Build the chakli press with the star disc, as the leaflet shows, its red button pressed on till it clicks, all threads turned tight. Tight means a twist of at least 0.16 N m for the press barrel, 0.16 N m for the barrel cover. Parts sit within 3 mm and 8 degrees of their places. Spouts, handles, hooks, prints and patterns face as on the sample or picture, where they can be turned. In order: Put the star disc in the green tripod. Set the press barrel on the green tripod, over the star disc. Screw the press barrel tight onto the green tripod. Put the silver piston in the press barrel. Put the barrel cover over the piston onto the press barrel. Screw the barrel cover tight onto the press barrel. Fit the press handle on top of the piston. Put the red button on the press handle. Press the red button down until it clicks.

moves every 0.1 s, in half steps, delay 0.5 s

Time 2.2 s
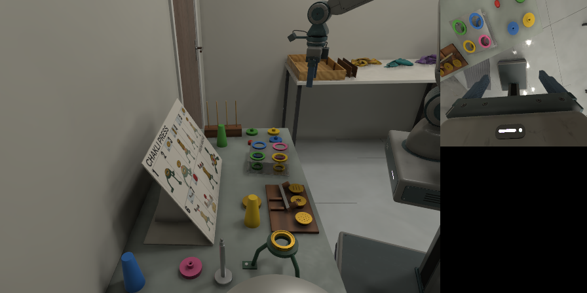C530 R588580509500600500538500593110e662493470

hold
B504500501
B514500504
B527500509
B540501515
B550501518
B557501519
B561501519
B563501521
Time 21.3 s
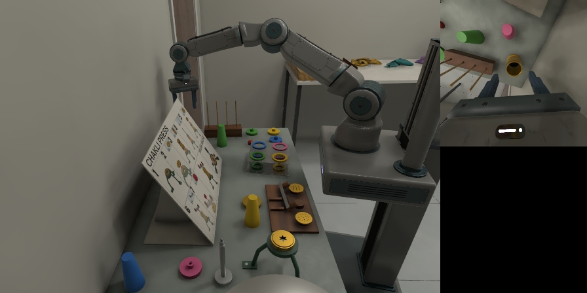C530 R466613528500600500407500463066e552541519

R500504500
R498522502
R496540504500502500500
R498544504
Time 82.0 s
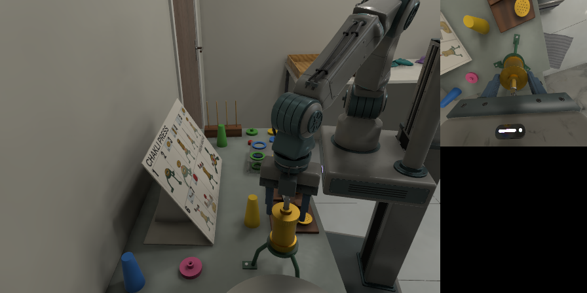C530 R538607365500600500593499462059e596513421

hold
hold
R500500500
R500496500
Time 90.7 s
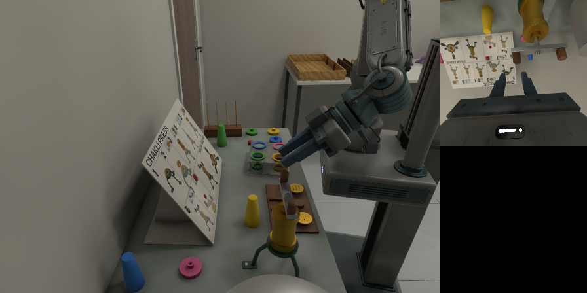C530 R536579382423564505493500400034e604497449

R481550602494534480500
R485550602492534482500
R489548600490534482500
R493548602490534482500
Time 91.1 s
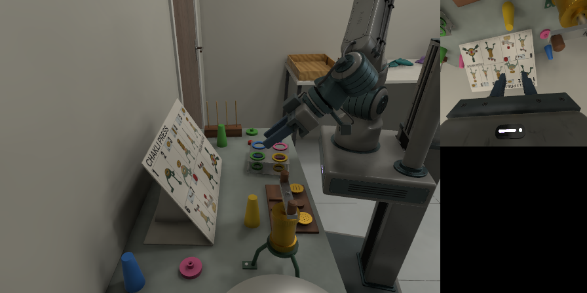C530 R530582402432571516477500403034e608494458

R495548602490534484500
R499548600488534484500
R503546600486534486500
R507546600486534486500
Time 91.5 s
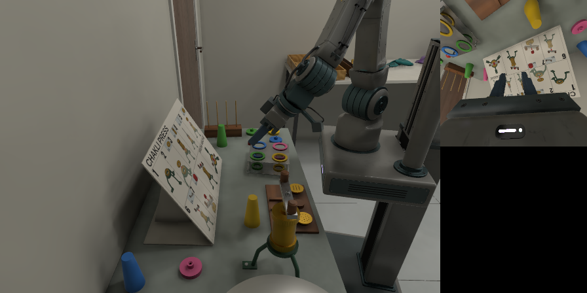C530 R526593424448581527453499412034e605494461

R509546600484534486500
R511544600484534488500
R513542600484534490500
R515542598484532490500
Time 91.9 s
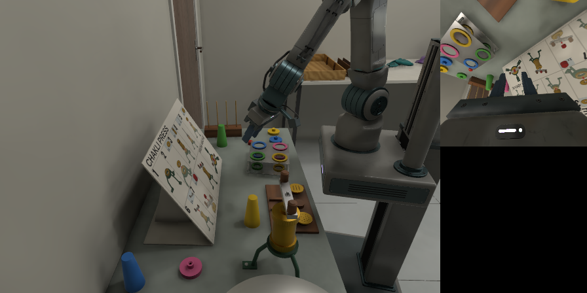C530 R525603446467589530432500426034e602494465

R515542598482532490500
R515542596480534492500
R517542596482534494500
R515542596482532496500e465518548
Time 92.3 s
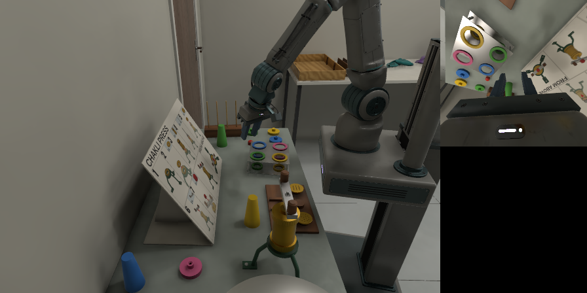C530 R526613468483595526416499446034e597495469

R513542596482530496500e463520556
R513546596484528498500
R513550588488522500500
R509548566492514500500
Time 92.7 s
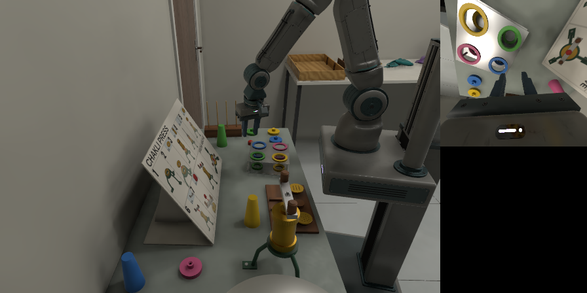C530 R530622489495599515405500469034e590497477

R505542540496508500500
R502526518
R502508506
hold
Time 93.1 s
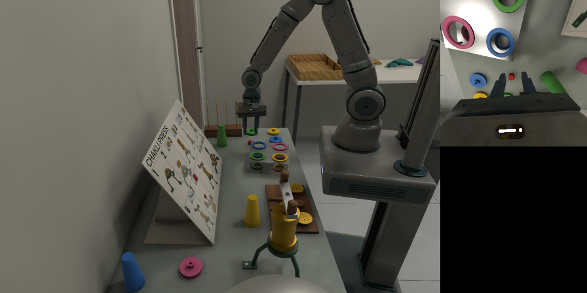C530 R532632510499600503400500490034e582501490

hold
R498520498500502498500
R498538498
R498540500500502500500
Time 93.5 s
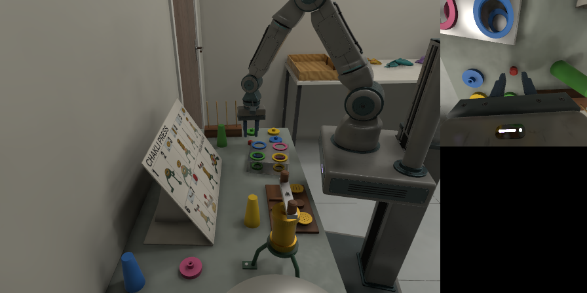C530 R533640518500600500400500495034e577506499

R500530500
R502520500
R500514500
R500508500
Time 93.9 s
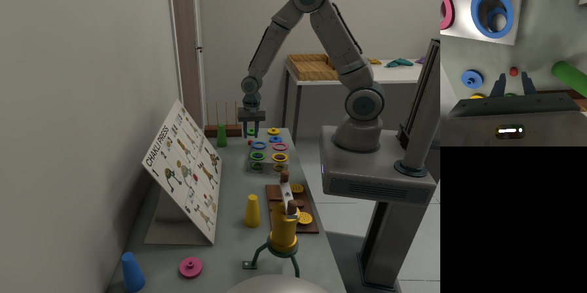C530 R533642517500600500400500496034e576507500

R500504500500500500466
R500502500500498500500
R500500500500494500500
hold
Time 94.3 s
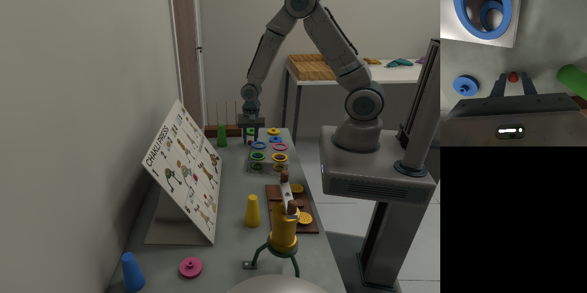C530 R533648517500600500400500497034e571511502

hold
hold
hold
R500476498
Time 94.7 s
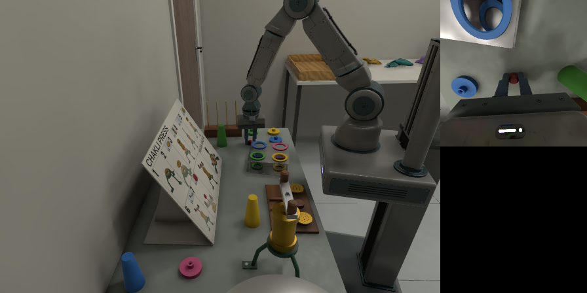C530 R533649517500600500400500496021e570512502

R500450492
R502426472
R503416452
R501418434
R501428420
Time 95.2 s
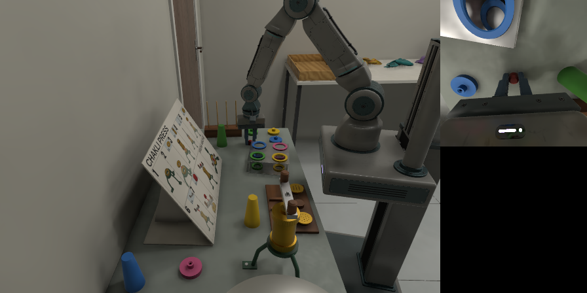C530 R533649517500600500400500494021e570512502

R501436412
R501442408
R503446406
R503452404
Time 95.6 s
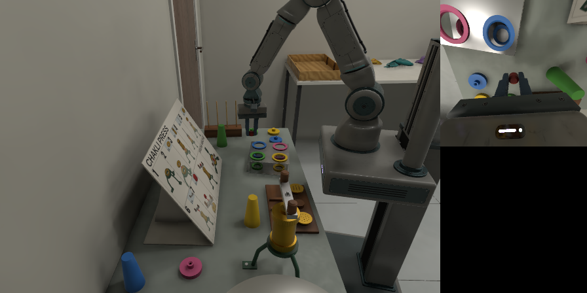C530 R533630508500600500400500494021e584501492

R501454402
R501456400
R501460400
R501462398498502500500
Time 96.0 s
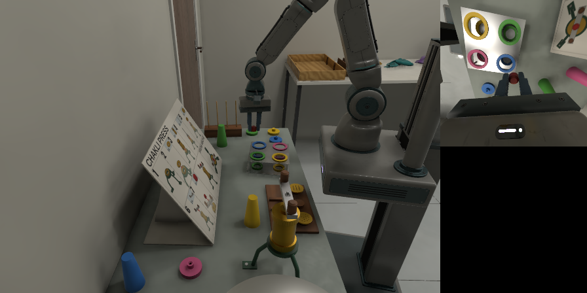C530 R534619491500600500400500494021e592496484

R501464398
R501464398
R501466398500500500500
R501468396
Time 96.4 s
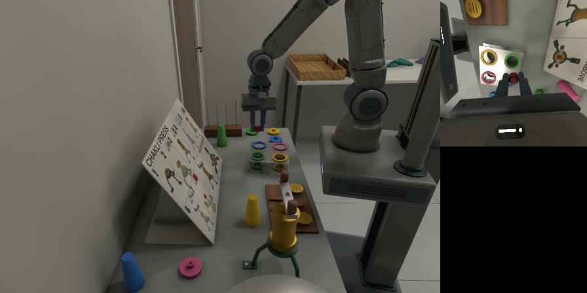C530 R535609469500600500400500494021e601493477

R501468396
R501466396
R501466396
R501468396
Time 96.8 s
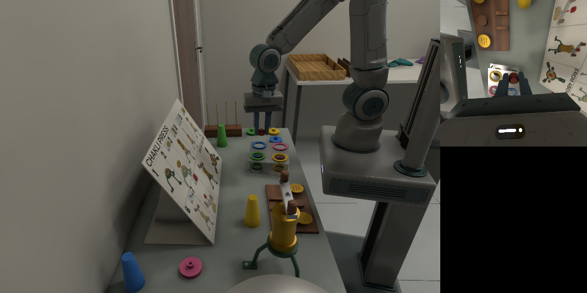C530 R535601447500600500400500495021e604493473

R501468396
R501468396e473514462
R501468396
R503468394
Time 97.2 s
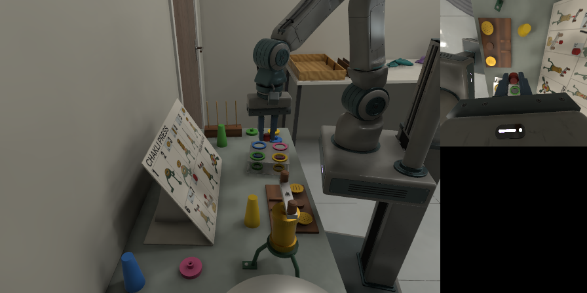C530 R536594425500600500400500495021e601494468

R501472396
R501476396
R503484394
R503496398
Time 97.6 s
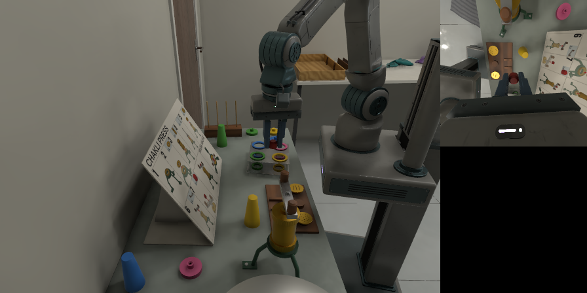C530 R537587402500600500400500495021e595496462

R501516424
R501530454
R500522482
R502508496
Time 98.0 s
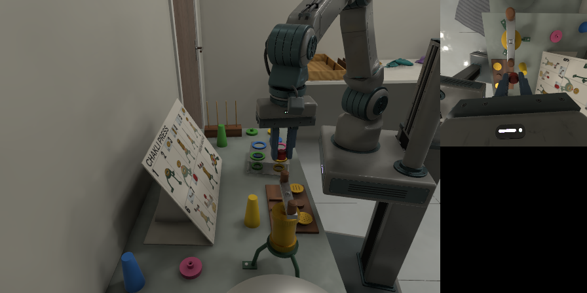C530 R537581379500600501400500495021e588501451

hold
hold
R500512500
R500524498
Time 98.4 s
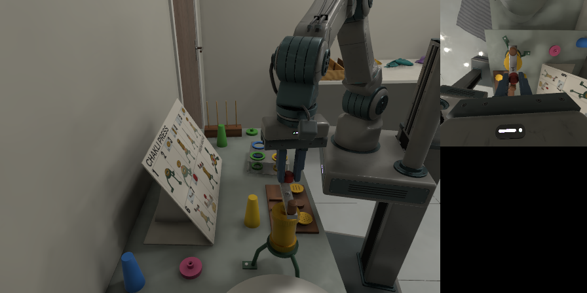C530 R538584365500600501400500495021e581508440

R500530498
R500528500
R502522502
R500514502
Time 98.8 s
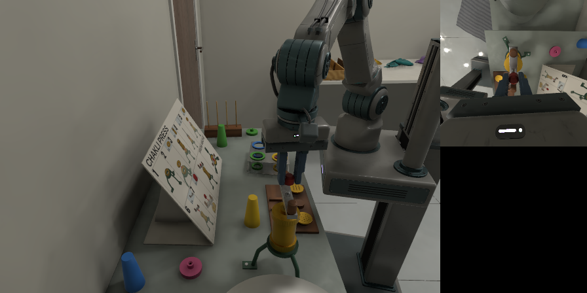C530 R538585365500600500400500495021e581509440

R500506500
R500502500
hold
hold
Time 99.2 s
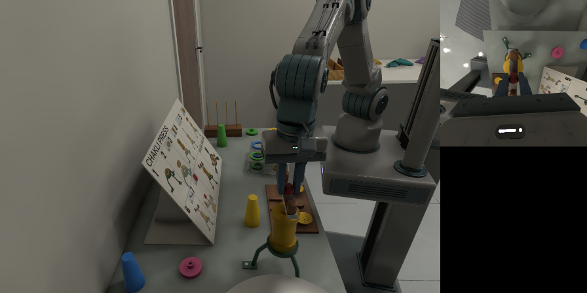C530 R538591364500600500400500495021e580510439

R500502500500500500510
R500502500500502500507
hold
R500502500500500500500
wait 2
R500488502
R500468502
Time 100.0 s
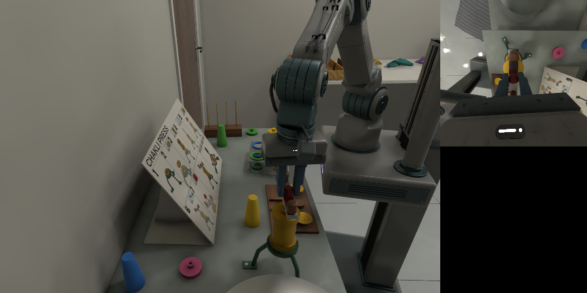C530 R538592364500600500400500496021e580510438

R500464502500500500472
R500480502
hold
hold
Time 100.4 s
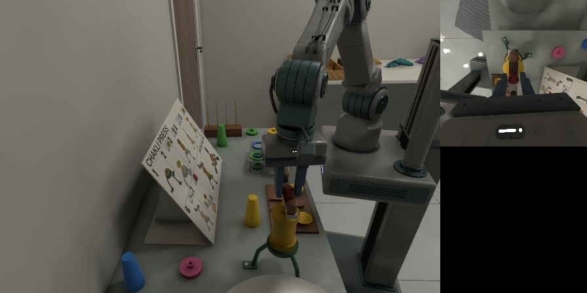C530 R538592364500600500400500496028e580510438

hold
R502506500
R500510500
R500510500
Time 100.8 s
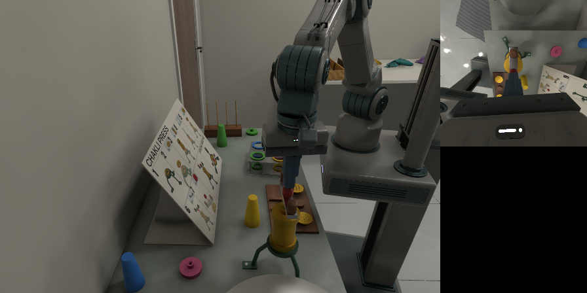C530 R538587365500600500400500496000e581509439

R500510502
R500514502
R500518502
R500522502
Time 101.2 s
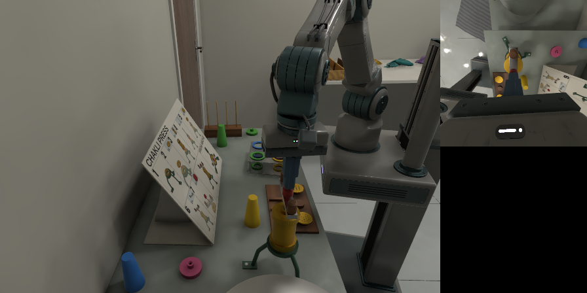C530 R538588365500600500400500496000e581509439

R500526502
R500530502
R500534502
R500538502
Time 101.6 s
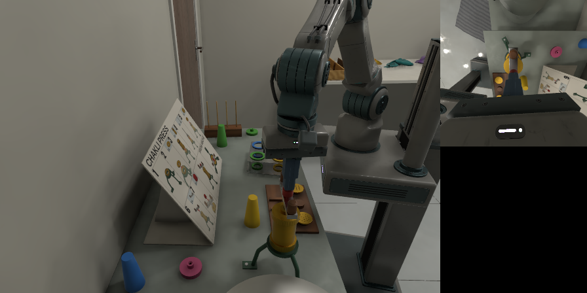C530 R538588365500600500400500496000e581509439

R500534502
R500522502
R500510502
R500496502
